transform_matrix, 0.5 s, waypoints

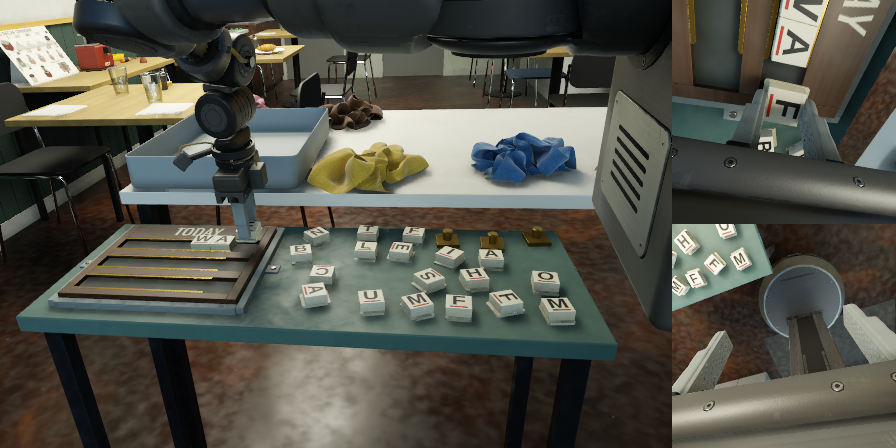R 314 43 330, 0 0 -100, 0 -100 0, 110. L 457 642 62, 11 1 -99, 99 11 11, 33. Base. Camera -294 274 437, 87 24 -42, 25 -97 -5
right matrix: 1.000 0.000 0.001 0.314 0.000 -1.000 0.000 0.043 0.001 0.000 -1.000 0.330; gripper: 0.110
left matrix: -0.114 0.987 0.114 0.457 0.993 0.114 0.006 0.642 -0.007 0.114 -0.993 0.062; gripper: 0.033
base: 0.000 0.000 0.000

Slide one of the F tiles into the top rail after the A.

right matrix: 1.000 -0.001 0.000 0.315 -0.001 -1.000 0.000 0.042 0.000 0.000 -1.000 0.330
left matrix: -0.109 0.987 0.117 0.457 0.994 0.109 0.010 0.650 -0.003 0.117 -0.993 0.059; gripper: 0.000
